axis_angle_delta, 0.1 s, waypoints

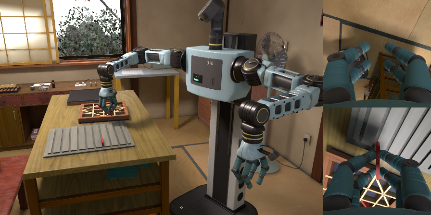R 422 -413 84, 1 5 -100, 100 0 1, 0, tips 19 -6 130, 19 9 131, -19 9 131, -19 -6 131. L 424 483 89, 0 5 -100, 99 -14 0, 24, tips 19 20 131, 19 -20 131, -19 -20 130, -19 21 131. Base. Camera 1133 915 587, -60 -74 -31, -77 63 0

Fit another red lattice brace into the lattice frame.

right position: -4.6 -8.4 -0.3; rotation: 0.08 0.04 1.00 8.7; thumb: 0.0 2.8 -2.1; index: 0.0 -4.2 -3.6; middle: 0.0 -4.3 -3.7; ring: 0.0 4.1 -3.6
left position: 0.0 0.1 -0.1; rotation: -0.92 -0.38 -0.12 0.2; gripper: 2.4; thumb: 0.0 0.0 0.0; index: 0.0 -0.1 0.0; middle: 0.0 0.0 0.0; ring: 0.0 0.0 0.0
base: 0.0 0.0 0.0
